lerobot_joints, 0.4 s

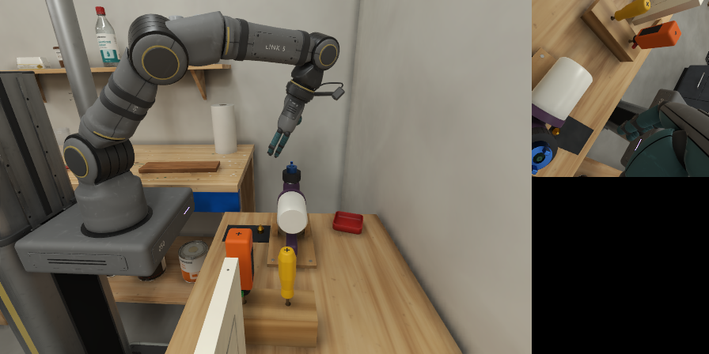R joints 18 38 50 70 -13 105 134, 444 142 317, -21 63 -75, -44 -74 -50, 78, tips 12 -7 104, 18 82 106, 3 86 105. Torso joints 565. Base. Camera 452 -500 486, -8 92 -38, 100 7 -2
{"j1.pos": 18.1, "j2.pos": 38.1, "j3.pos": 50.5, "j4.pos": 70.2, "j5.pos": -13.2, "j6.pos": 105.1, "j7.pos": 134.0, "grip.pos": 97, "thumb_x.pos": 12.5, "thumb_y.pos": -6.8, "thumb_z.pos": 104.4, "index_x.pos": 17.7, "index_y.pos": 82.4, "index_z.pos": 106.3, "middle_x.pos": 3.4, "middle_y.pos": 85.8, "middle_z.pos": 105.5, "t1.pos": 564.8, "forward.pos": 0.0, "left.pos": 0.0, "turn_left.pos": 0.0}

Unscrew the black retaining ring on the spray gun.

{"j1.pos": -6.4, "j2.pos": 43.6, "j3.pos": 42.6, "j4.pos": 65.0, "j5.pos": -40.0, "j6.pos": 108.7, "j7.pos": 133.8, "grip.pos": 98, "thumb_x.pos": 12.6, "thumb_y.pos": -6.2, "thumb_z.pos": 104.2, "index_x.pos": 17.8, "index_y.pos": 85.6, "index_z.pos": 105.0, "middle_x.pos": 3.4, "middle_y.pos": 85.7, "middle_z.pos": 105.5, "t1.pos": 564.8, "forward.pos": 0.0, "left.pos": -0.1, "turn_left.pos": 0.0}
